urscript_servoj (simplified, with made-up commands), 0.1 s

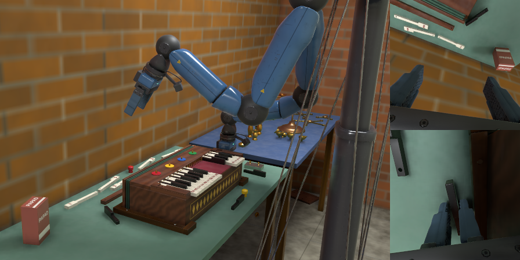R joints 6 -11 86 0 -75 5, 345 -241 33, 0 0 -100, 18 98 0, 18. L joints 0 15 114 0 -101 0, 584 217 368, 47 0 -88, 0 100 0, 94. Torso joints 832. Base. Camera 91 1489 677, 22 -94 -27, -97 -24 4
right: servoj([0.0963, -0.1886, 1.4997, 0.0024, -1.3081, 0.0892])
right: rq_move(207)
left: servoj([0.0026, 0.2601, 1.9888, 0.0016, -1.7626, -0.0033])
left: rq_move(0)
set_torso([0.832])
set_base([0.000, 0.000, 0.0000])

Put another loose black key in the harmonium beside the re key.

right: rq_move(255)
set_base([0.000, 0.000, 0.0001])
